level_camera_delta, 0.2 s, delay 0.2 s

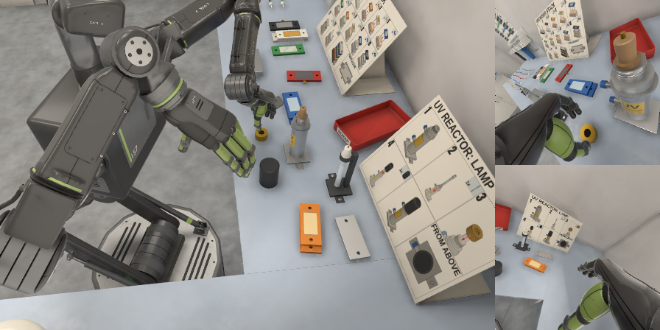R -55 521 440, 0 100 0, 97 0 -25, 96, tips 15 -12 123, 21 106 124, 4 106 125, -13 107 122, -28 104 102. L 50 860 856, 3 100 -4, -50 -2 -86, 51, tips 15 -14 124, 24 -79 125, 6 -80 125, -10 -41 65, -22 -39 59. Base. Camera 937, 0 78 62, 100 0 0

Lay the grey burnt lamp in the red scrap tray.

R499500500 L549418466468562473500t500500500i500499500m500499500r500501501l500500500 B500500500
